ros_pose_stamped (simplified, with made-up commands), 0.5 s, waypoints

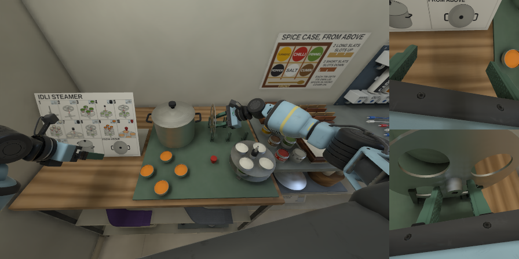R 665 -238 97, 42 69 -59, 89 -18 43, 40. L 530 304 163, 46 -22 -86, -43 -90 0, 110. Base. Head -12 45. Camera 164 -17 574, 69 -15 -71, -21 -98 0
right_pose: {position: {x: 0.6655, y: -0.2376, z: 0.0973}, orientation: {x: -0.630, y: -0.631, z: -0.442, w: 0.104}}
right_gripper: {position: 0.0397}
left_pose: {position: {x: 0.5304, y: 0.3040, z: 0.1627}, orientation: {x: 0.941, y: -0.213, z: 0.256, w: 0.059}}
left_gripper: {position: 0.1100}
base: {forward: 0.0000, left: 0.0000, turn_left: 0.000}
head: {pan: -0.211, tilt: 0.783}

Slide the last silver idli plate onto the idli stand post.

right_pose: {position: {x: 0.6658, y: -0.2365, z: 0.0973}, orientation: {x: -0.629, y: -0.631, z: -0.442, w: 0.104}}
right_gripper: {position: 0.0000}
base: {forward: -0.0002, left: 0.0001, turn_left: 0.000}
